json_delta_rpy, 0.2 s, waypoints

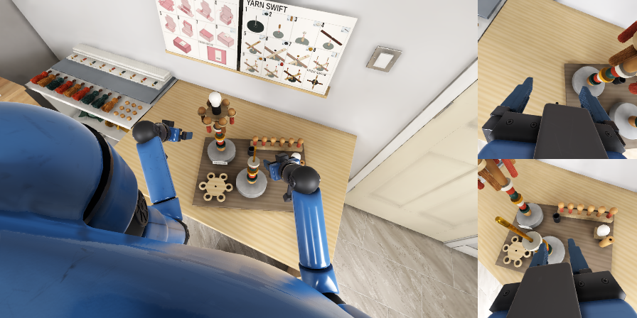R 498 83 232, 52 48 -71, 68 -73 0, 42. L 476 487 213, 63 12 -77, 19 -98 0, 94. Base. Camera 92 29 874, 48 23 -85, 43 -90 0

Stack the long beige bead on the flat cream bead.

{"right": {"position": {"x": 29.3, "y": -35.9, "z": -15.3}, "rotation": {"roll": 0.0, "pitch": 0.0, "yaw": -0.5}}, "left": {"position": {"x": 0.5, "y": 0.2, "z": -0.1}}, "base": {"forward": 0.1, "left": 0.0, "turn_left": 0.0}}
